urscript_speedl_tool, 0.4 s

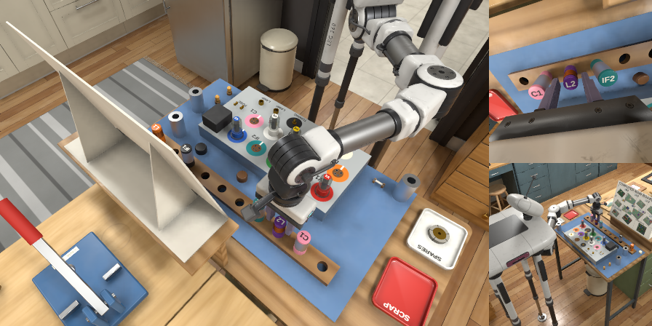R 76 630 307, 0 100 0, -75 0 66, 41. Base. Camera 1572, 0 80 59, 100 0 0

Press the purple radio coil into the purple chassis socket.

speedl(in_tool([0.000, -0.001, 0.037, 0.00, 0.00, 0.00]), a=5)
rq_move(159)
set_base([0.000, 0.000, 0.000])
